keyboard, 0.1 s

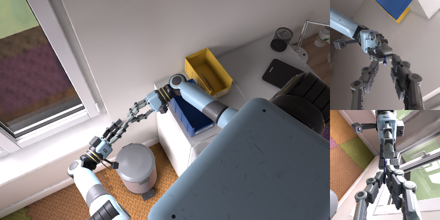R -148 993 500, -83 32 -47, -51 -78 37, 4. L -174 985 472, 62 -3 78, -61 62 50, 24. Camera 1171, -1 88 48, 100 2 0

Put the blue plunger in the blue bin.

R> d4 w4 x4 L> a4 s5
